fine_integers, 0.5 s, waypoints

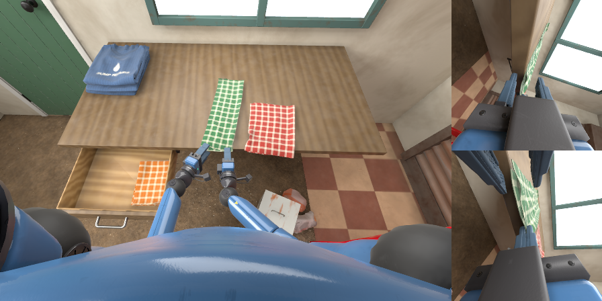R 516 13 805, 98 6 -17, 17 -1 98, 3. L 516 110 810, 88 -43 -20, 21 -1 98, 41. Base. Camera 95 3 1595, 47 2 -88, 4 -100 0
51635,1345,80478,13160,13772,11793,277,51616,10952,80983,15105,10334,7452,4138,0,0,0

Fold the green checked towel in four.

50757,1309,80469,13199,13782,11780,0,51630,10954,80973,15114,10332,7439,4138,-3,0,0
